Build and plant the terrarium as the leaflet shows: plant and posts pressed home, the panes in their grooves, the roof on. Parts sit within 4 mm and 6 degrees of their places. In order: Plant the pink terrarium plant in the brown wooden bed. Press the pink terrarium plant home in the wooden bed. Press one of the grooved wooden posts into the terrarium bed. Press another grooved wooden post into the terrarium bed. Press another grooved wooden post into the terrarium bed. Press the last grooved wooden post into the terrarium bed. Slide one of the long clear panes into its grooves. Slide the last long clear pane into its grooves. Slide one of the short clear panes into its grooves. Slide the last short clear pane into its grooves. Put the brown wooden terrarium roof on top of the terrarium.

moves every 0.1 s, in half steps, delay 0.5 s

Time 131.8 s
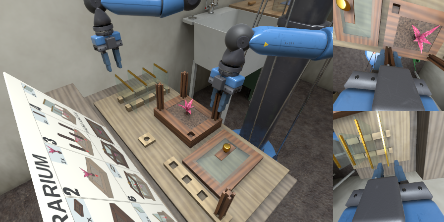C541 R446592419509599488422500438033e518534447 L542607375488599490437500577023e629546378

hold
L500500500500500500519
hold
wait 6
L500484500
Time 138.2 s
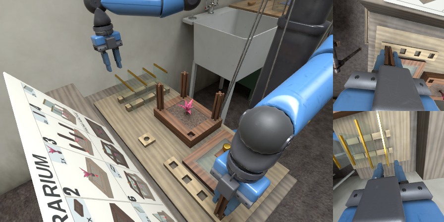C541 R446592419509599488422500438033e518534447 L531612297488599491438500578023e599535351

L477488602
L478500608500500500500
L478502608
L477500606
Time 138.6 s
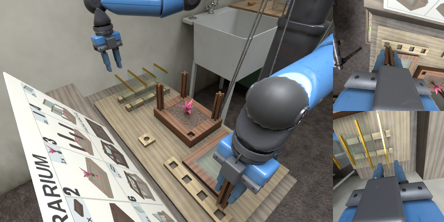C541 R446592419509599489422500438033e518534447 L531598299488599491437500578023e601537353

L479500606
L479502604
L480506599
L482514579
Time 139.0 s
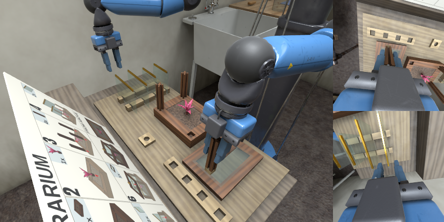C541 R446592419509599488422500438033e518534447 L526594320488599490437500578023e604540363

L488526553
L493532528
L498530511
L500518502
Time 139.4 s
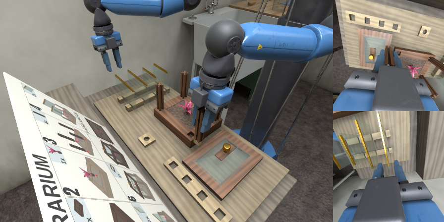C541 R446592419509599489422500438033e518534447 L521594343488599490437500578023e605542370

hold
hold
hold
hold
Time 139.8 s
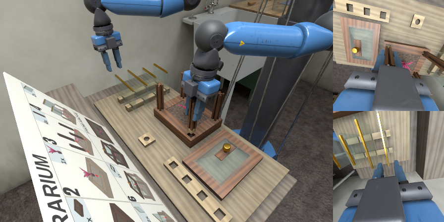C541 R446592419509599488422500438033e518534447 L518600356488599491437500578023e604541373

hold
L502502500500498500500
L502508500
L502510500
L500510500
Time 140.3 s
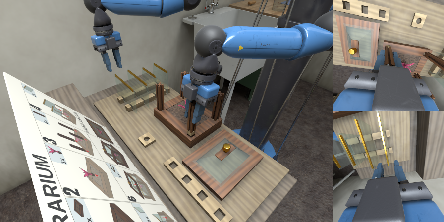C541 R446592419509599488422500438033e518534447 L518601357488599491437500578023e604542373

L500510500
L500510500
L500510500
L500510500
L500510500
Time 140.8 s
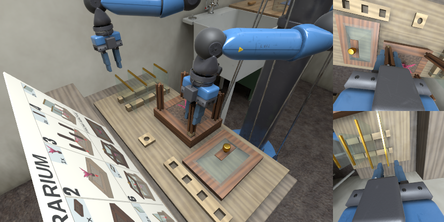C541 R446592419509599488422500438033e518534447 L518603356488599491437500577023e604542373

L500508500
L500508500
L500514500
L500518500
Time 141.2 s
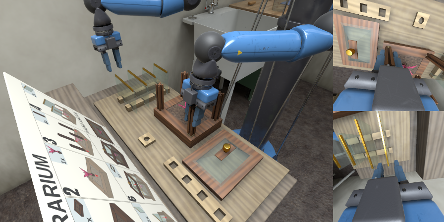C541 R446592419509599488422500438033e518534447 L518605357488599491437500577023e604541373

L502520500
L498500498500500500500
hold
L496500499
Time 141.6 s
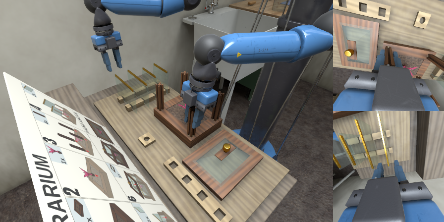C541 R447592419509599488422500438033e518534447 L518607356489599491437500577023e604541373

hold
hold
hold
hold
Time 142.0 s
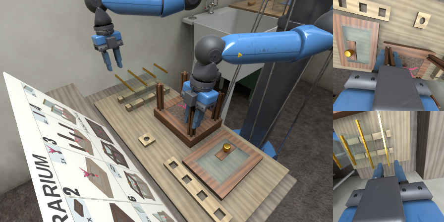C541 R447592419509599488422500438033e518534447 L518607356488599490437500577023e604541373

L498498500
hold
hold
hold
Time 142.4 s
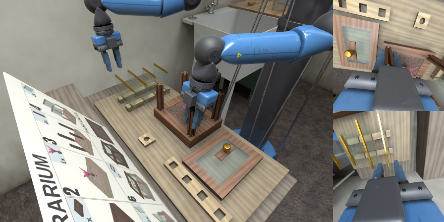C541 R447592419509599488422500438033e518534447 L518607356488599490437500577023e604541373

L498498500500500500519
hold
hold
hold
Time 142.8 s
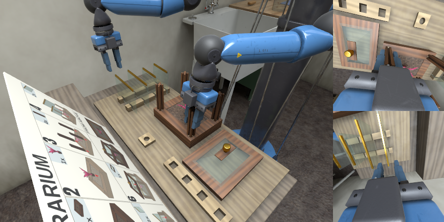C541 R446592419509599488422500438033e518534447 L518607356488599490437500577023e604541373

hold
hold
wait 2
R507500493498500498500 L500486500
R515500481495500495500 L500470500
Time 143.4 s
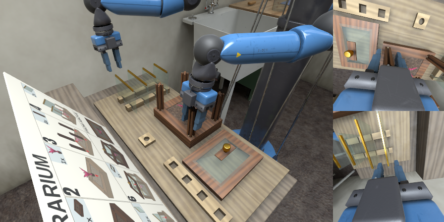C541 R446592419509599488422500438033e518534447 L518607356488599490437500577042e604541373

R528500464490500492500 L500444500
R538504452486500488500 L504422497
R538510454486500490500 L513416485500496500500
R531516461491500494500 L527426472500492498504
R520520476495500497500 L548456452500484500500
R508520490498500498500 L565488433498476500506
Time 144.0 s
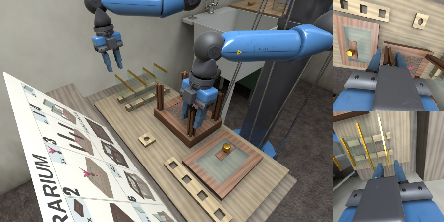C541 R449592416512598486422500438033e519535446 L518602356488599490437500577042e604542373

R504512497 L573506425498472500500
R500504500 L574510427498474500500
L574512427496474501500
L574512427496474501500
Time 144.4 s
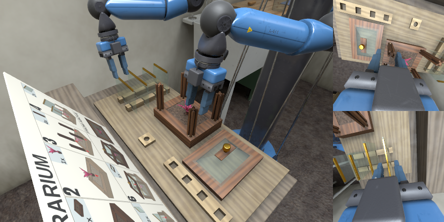C541 R455594407517596478422500438033e521536445 L521587353488599490435500576042e606542373

L570512430498476500500
L561510437498478500503
L546508455498484500500
L527504472498490500500
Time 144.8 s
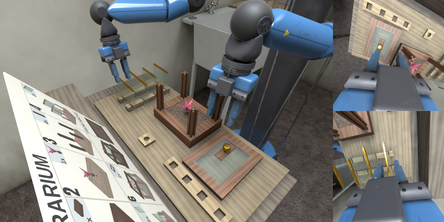C541 R457597406518596477422500438033e522536445 L536586338489599487422500562048e616544372

L514502487
hold
L500500500
hold
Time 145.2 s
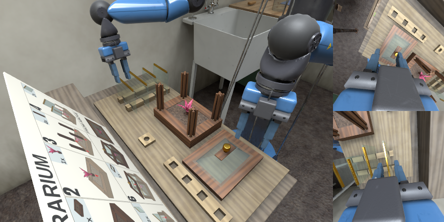C541 R457597406518596477422500438033e521536445 L551589323491598484412500547048e624545372

hold
hold
R500508500
R500522502502500502500
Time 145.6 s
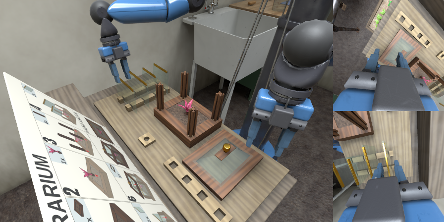C541 R456597406518596477422500438033e522536445 L555589319492598483410500543051e625546373

R498542502503500504500
R498558502505500503500
R498558502505500503500
R498550500503500504500
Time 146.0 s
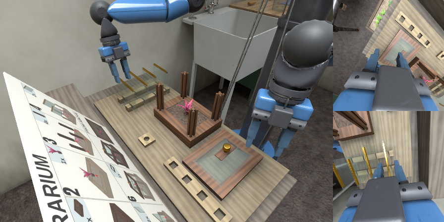C541 R456598406518596477422500438033e522536445 L555590319492598483410500543051e625546373

R498536500
R500524500
hold
R500502500
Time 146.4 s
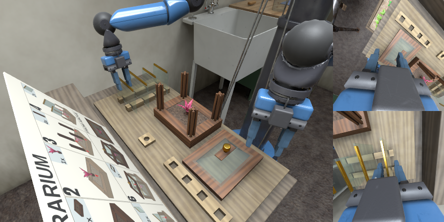C541 R456609407516597480422500437033e520535444 L555589319492598483410500543051e625546373

hold
R500500502500500500467
hold
hold
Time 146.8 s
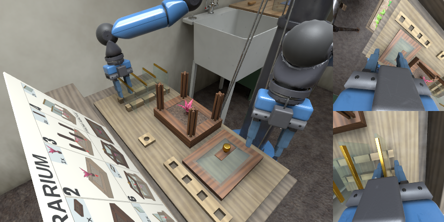C541 R456615407516597481422500438033e519534443 L555590319492598483410500543051e625546373

hold
hold
hold
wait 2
R500484500
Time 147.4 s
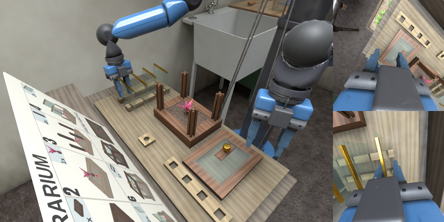C541 R456615407515597480422500438013e519534444 L555590319492598483410500543051e625546373

R500468500
R500450500
R500434500500500502500
R500414498
R500400498498500502500
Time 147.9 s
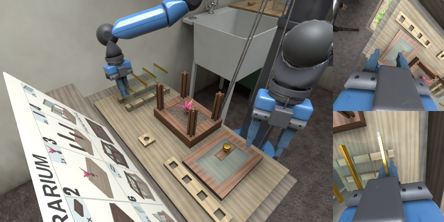C541 R456615407515597481422500438009e519534444 L555590319492598483410500543051e625546373

R500392498497500505500
R504392497499500504500
R521402484498500502500
R545420467498500502500
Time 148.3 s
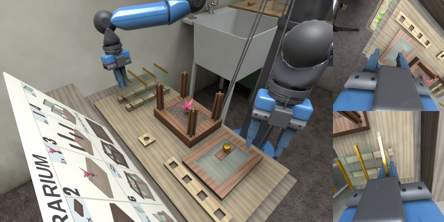C541 R456603407514597481422499438009e522536445 L555590319492598483410500543051e625546373

R568452452
R584482439498498498500
R593498434
R594500435
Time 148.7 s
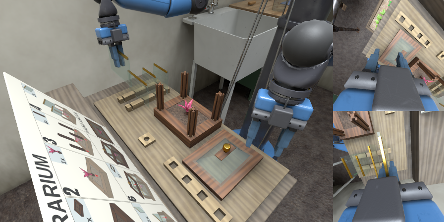C541 R458577405510597479422495438009e525537445 L555589319492598483410500543051e625546373

R592500438499500496500
R592500438501500494500
R592500436503500493500
R587500441503500493500
